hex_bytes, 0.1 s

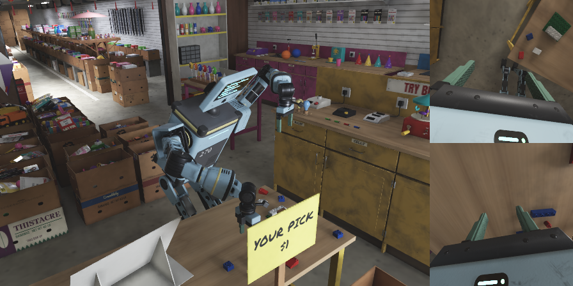R 102 909 1161, -1 100 0, 57 1 -82, 62. L 357 621 1707, 1 100 0, -64 0 -77, 110. Base. Camera 984, -2 38 92, 100 4 0

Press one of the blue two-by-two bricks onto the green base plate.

6BB87381A800800800703800800800800800800000800800800
